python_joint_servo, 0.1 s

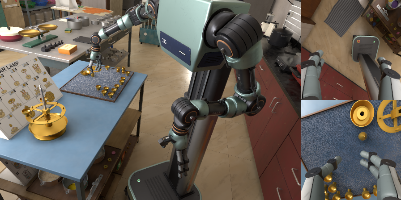R joints -27 71 68 83 -52 115, 296 -691 871, 8 -5 -100, -76 -65 -3, 45, tips 0 -32 146, 12 31 147, -12 31 147. L joints -40 0 140 0 -100 89, 203 236 912, 0 0 -100, -1 -100 0, 126, tips 0 75 145, 12 -74 147, -12 -74 147. Torso joints 836. Base. Camera 571 646 1526, -41 -73 -55, -90 43 10
right.servo_j([-0.476, 1.234, 1.187, 1.441, -0.909, 2.015])
right.gripper.move(0.045)
right.move_thumb(0.000, -0.032, 0.146)
right.move_index(0.012, 0.031, 0.147)
right.move_middle(-0.012, 0.031, 0.147)
left.servo_j([-0.705, -0.005, 2.448, -0.004, -1.738, 1.560])
left.gripper.move(0.126)
left.move_thumb(0.000, 0.075, 0.145)
left.move_index(0.012, -0.074, 0.147)
left.move_middle(-0.012, -0.074, 0.147)
torso.move(0.836)
base.move(0.000, 0.000, 0.000)

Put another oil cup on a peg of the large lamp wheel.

right.servo_j([-0.584, 1.267, 1.102, 1.494, -0.791, 2.127])
